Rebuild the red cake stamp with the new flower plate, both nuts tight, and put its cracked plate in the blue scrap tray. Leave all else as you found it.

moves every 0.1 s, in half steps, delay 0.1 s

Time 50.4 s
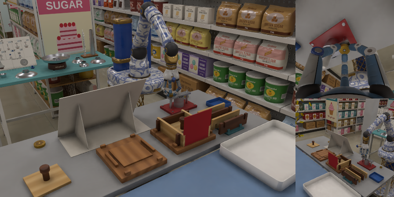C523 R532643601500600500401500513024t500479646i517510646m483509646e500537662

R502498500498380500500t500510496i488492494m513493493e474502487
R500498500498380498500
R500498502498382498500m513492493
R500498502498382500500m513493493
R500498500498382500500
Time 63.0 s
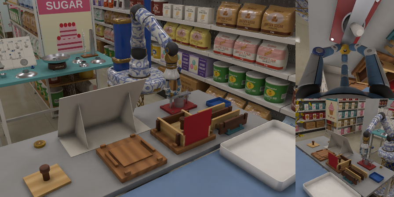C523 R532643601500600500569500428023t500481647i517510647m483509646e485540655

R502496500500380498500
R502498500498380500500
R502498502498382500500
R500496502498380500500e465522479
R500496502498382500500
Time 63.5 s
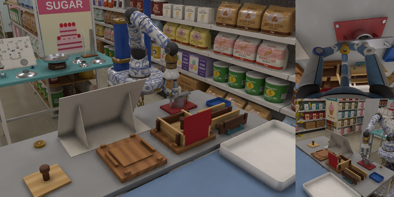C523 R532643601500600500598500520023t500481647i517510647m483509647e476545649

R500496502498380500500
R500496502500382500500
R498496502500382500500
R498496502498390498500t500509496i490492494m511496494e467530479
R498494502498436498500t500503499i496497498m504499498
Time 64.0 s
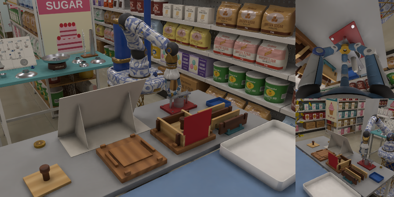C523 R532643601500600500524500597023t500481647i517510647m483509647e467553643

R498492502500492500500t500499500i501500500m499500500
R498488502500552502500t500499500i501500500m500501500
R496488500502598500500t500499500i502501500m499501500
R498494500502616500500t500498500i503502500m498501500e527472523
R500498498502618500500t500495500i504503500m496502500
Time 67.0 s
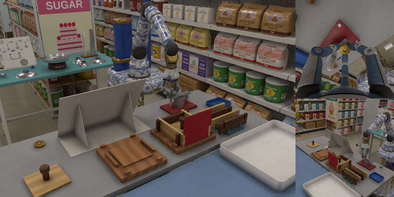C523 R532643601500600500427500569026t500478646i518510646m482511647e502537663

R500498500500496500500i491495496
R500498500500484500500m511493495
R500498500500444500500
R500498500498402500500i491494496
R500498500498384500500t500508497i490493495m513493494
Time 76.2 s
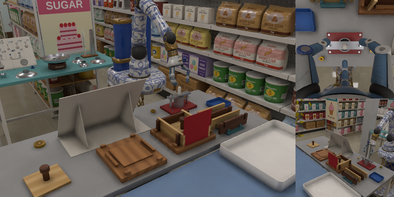C523 R544632611518594472402516490081t500451647i542524647m458525647e493529679

R508556486539500523500
R508554490535498521500
R506550494522500513500
R502548498508500506500t500503500i498499500m502498500
R500540500t500505500i496497500m504497500
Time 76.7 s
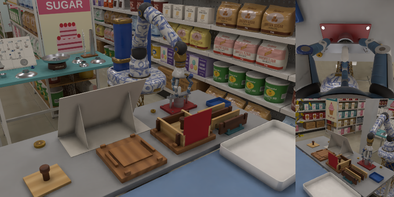C523 R545648609500600501400500493081t500451647i542524647m458524647e499540658

R500532500t500507500i493496500m506496500
R500518500t500511500i490494500m510494500
Rt500512500i490494500m511494500
Rt500512500i490494500m500500499
Rt500503500i499499500m503499499
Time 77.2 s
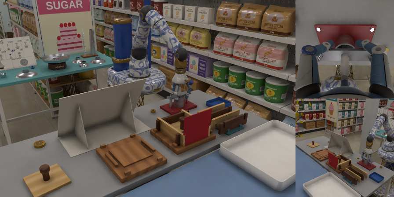C523 R545652609500600500400500493058t500464647i531518647m465520648e500541657

Rt500502498i496498498m508496497
Rt500505497i492496496m514492496
Rt500508497i489494496m516491496
Rt500507498
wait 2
R502486500
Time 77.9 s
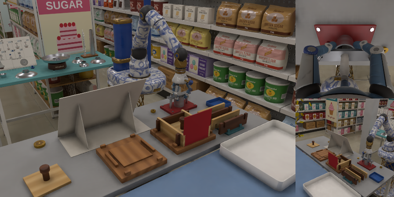C523 R545652609500600500400500493054t500467646i529516646m465519646e500541657

R502468500
R500448500
R500434500
R500426500
R500424500e485484524
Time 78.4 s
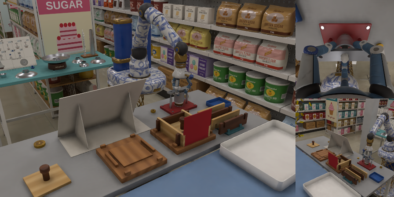C523 R545640609500600500400500493054t500467646i529515646m466519647e498536663

R500426498
R498426498
R498428498500500500500i489497497
R492434490494500498500
R477454467480500491500
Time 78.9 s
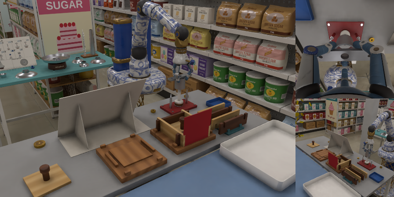C523 R545618607501600498400501493054t500467646i529515646m466519647e495533670

R461482445468500485500
R448510427464500485500
R444534418472500489500
R448558421492500496500
R456578429512500504500
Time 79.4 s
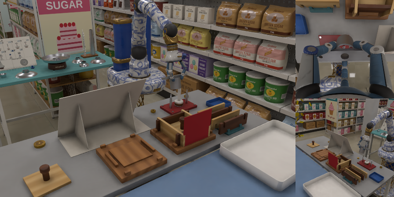C523 R534621590511596476401509491054t500467646i529515646m466519647e490532670

R462588435524500511500e499564386
R467590443530500513500e503578386
R473582455524500511500e508574408
R483572470516500508500e510560436
R490562486508500506500
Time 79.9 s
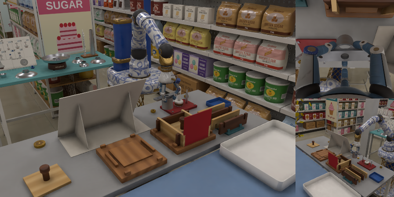C523 R524646575501600499400501492054t500467646i529515646m466519647e491550644

R496556492504500502500i489498497m514491496
R498544498
R498532500t500505499i492498498m511493497
R500516502t500502499i497499499m504498499
R500502500t500499500i501500500m500501500
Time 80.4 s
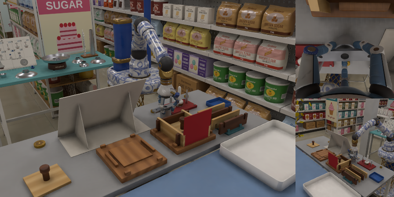C523 R523656574500600501400500492054t500467646i529516646m465519647e492556639

R500496500t500499500m499501500
Rt500498500i502501500m499501500
Rt500498500i502501500m498501500
R500498500t500493500i506504500m496503500
Rt500490501i508506501m494504500
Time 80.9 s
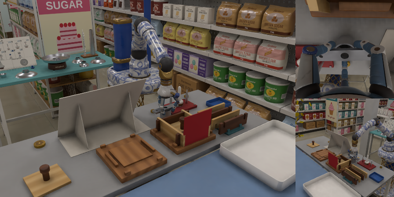C523 R523656574500600500400500492062t500463646i533517646m462521647e492555639

Rm496502500
Rm499500500
R500492500m501499500
R500480500t500499500i501501500
R500458502498500500500
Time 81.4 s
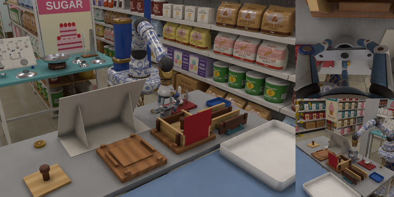C523 R523655574500600500400500492075t500455647i539522647m459523647e492555640

R502434506m501500500
R513422524488502496500t500506500i495497500m505498500
R529426555470502487500t500512500i490494500m510495500
R540436579460502483500t500512500i489494500m510494500
R546448591460502481500t500513500i489494500m511494500
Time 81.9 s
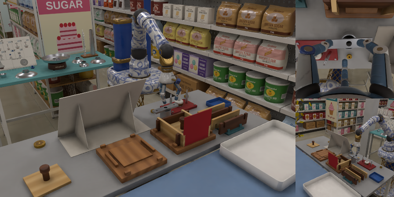C523 R528637582507599485400506493061t500462647i533519647m466520647e491537660

R548458593468502481500t500511500i490494500m511494500
R548460593482500486500t500506500i495497500m505497500
R546468585494500490500t500504500i495497500m505497500
R542486573500500492500t500504499i496498499m504497499
R531506553504500494500t500507498i492495497m508495497
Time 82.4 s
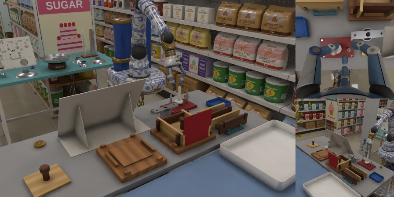C523 R542626607521591464402519492034t500476647i522512647m478513647e491526687

R515520524t500499500i499500500m501499500
R504520506502500498500t500498501i502501501
R500512500t500497501
hold
hold
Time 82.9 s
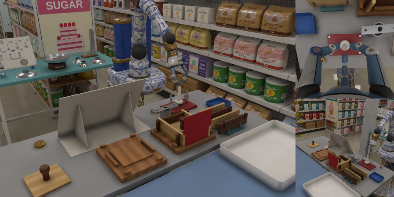C523 R544630611522591465403521492032t500476647i521512647m479512647e491526687

hold
R500510498
R502524498500498502500
R502536498
R502542500500500500500t500503500i497499500m503499500e503510468
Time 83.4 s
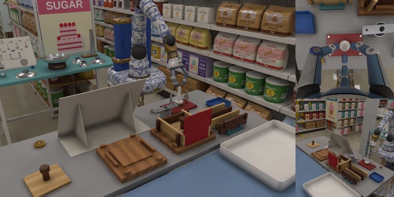C523 R544635610522591466402520491033t500476647i521512647m479512647e492527683

R500540500t500502499i497499499m503499499
R498530500t500506498i493496497m507496497
R500516500t500501500i499499500m500499500
Rt500503499i497498499m503498499
R500500500t500500501i501501501m499501501
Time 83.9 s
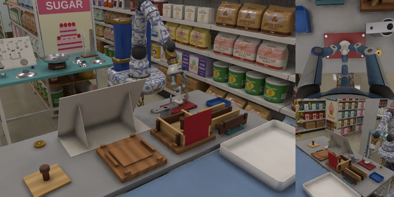C523 R544641610522591466402520491022t500481646i516510645m483509645e493529678

Rt500501500i499499500m501499500
Rt500504499i495497498m505497498
Rt500503501i498499501m502499501
Rt500503501i498499501m502499501
Rt500499500i501500500m499501500
Rt500502498i496498498m504498498
Rt500503497i496498497m505497497
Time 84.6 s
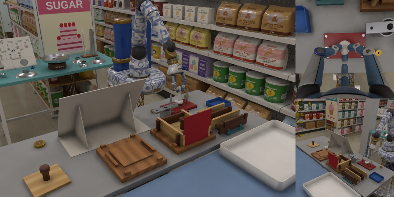C523 R544641610522591466402520491018t500483646i515508646m485509646e493529679

Rt500504498i495497498
hold
hold
R500488500t500504499i495497498m505497498
R506478498
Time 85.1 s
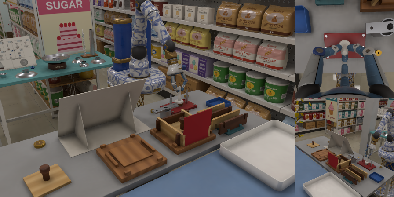C523 R544641610522591466402520491016t500484645i513508645m486508645e493529679

R526476485500498500500
R551484467502494500500
R569502454504492502500
R581518446504492502500t500505498i494496497m506497497
R581526448502492500500m507496497
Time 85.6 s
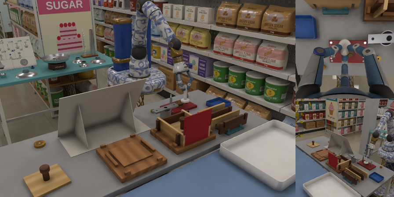C523 R556638602522592468403519488015t500484646i513508645m487508645e499534668

R571528454500492500500
R551534469
R528540483500498500500
R510536492e511520476
R502528498t500504498i495497497m505497497
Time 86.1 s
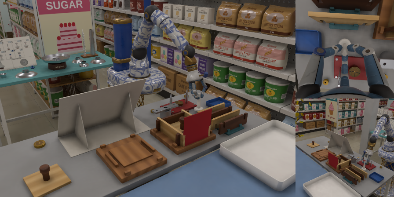C523 R571648594522593471403518483015t500484646i513508645m487507645e507543657

Rt500501499i498499499m502499499
Rt500499500i501500500m499500500
R500498500t500499500i501501500m499501500
Rt500498500i502501500m498501500
Rt500498500i502501500m498501500
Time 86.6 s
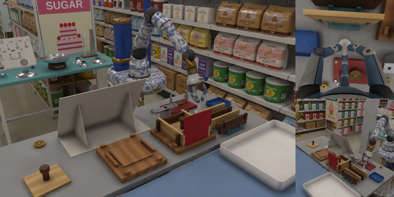C523 R571650593523593471403518483018t500482646i515509645m485508646e508544656

Rt500496500i504502500m496502500
Rt500496501i504502501m495503501
R500492500t500496501i504502501
R500478500
R492458506t500495500i505503500m495503500
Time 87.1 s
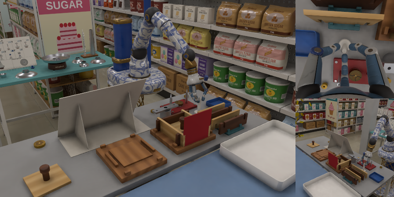C523 R571649593523593470403518483029t500477647i519511646m481511646e507543657

R472438517498502500500t500490500i509505500m491505500
R447436535498504500500t500486500i513508500m487508500
R421454554498506500500t500488500i512507500m489507500
R404476561498506500500
R402490563498506500500
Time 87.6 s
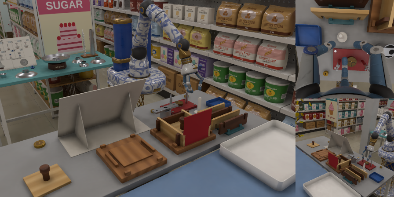C523 R557636602523592468403519486060t500462647i533519646m468519646e496531674

R425504550498506500500
R457520527
R484526510
R496516502
hold
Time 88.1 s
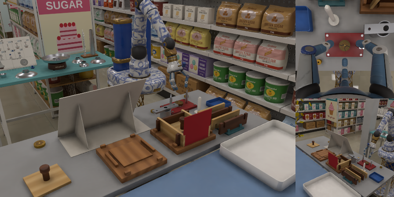C523 R544639611522591466403519489064t500460647i535520646m466520646e492528681

hold
hold
hold
R500506498504500502500
R502516498512500506500
R504534496522500515500e510520442
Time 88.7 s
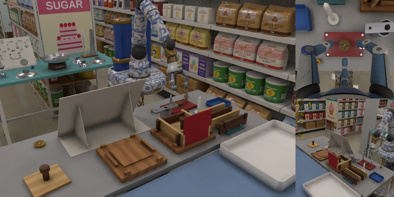C523 R544640611520593469402518490064t500460647i535520646m466520646e493529679

R504546494530500519500
R504554490535500521500
R506558492537500523500
R506554494528502517500
R502544498514502508500t500503500i498499500m502499500
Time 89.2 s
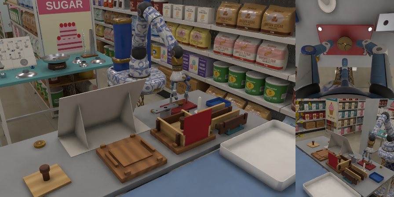C523 R545654610502600496400502493064t500460647i535520646m466520646e500541657

R500534502t500502500
R500528500t500506499i493496499m507496499
R500516500t500504500i497498500m503498500
Rt500509500i493496500m506496500
Rt500511501i491495501m509495501
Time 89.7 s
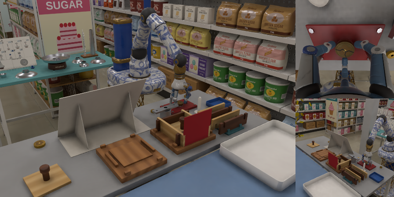C523 R545661610500600500400500493053t500466646i530517646m470517646e502544653

Rt500500499i499499500m501499500
Rt500502498i496497498m503498498
Rt500506497i491494496m508495496
Rt500509497i489493496m511494496
Rt500509497
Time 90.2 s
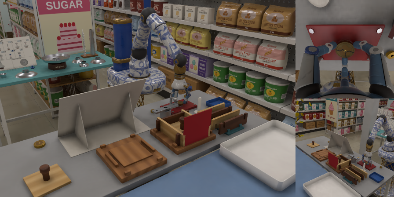C523 R545661610500600500400500493047t500469646i528516646m473515646e502544653

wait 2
Ri489493496
R498496500
R500486500
R500470500
R500442500
R502416500
R514402502496498496500e479468545
